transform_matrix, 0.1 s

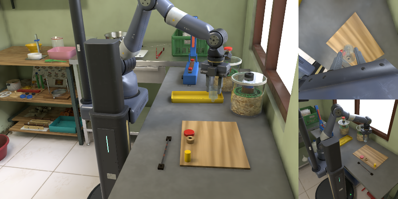R -93 -467 208, 1 1 -100, -32 -95 -1, 39. Base. Camera -1236 -492 681, 88 24 -41, 25 -97 -5
matrix: 0.946 -0.323 0.005 -0.093 -0.323 -0.946 0.007 -0.467 0.003 -0.009 -1.000 0.208; gripper: 0.039
base: 0.000 0.000 0.000

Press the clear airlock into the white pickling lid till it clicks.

matrix: 0.949 -0.315 0.006 -0.047 -0.315 -0.949 0.008 -0.501 0.003 -0.009 -1.000 0.231; gripper: 0.028
base: 0.000 0.000 0.001
